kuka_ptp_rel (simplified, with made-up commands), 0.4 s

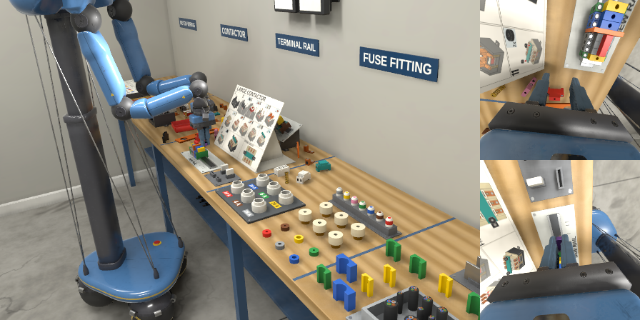R joints -2 7 100 0 -107 -117, 474 -206 974, 0 -1 -100, -87 -48 0, 11. L joints -27 8 96 0 -104 144, 438 34 959, 0 0 -100, -89 -45 0, 41. Torso joints 833. Base. Camera 771 -1988 1623, -8 92 -38, 100 5 -8

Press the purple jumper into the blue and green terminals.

R: PTP_REL {A1 -12.68, A2 -3.37, A3 2.96, A4 0.18, A5 0.47, A6 13.23}
R: GRIP(0.0)
L: PTP_REL {A1 13.58, A2 -5.70, A3 6.51, A4 0.08, A5 -0.68, A6 -14.43}
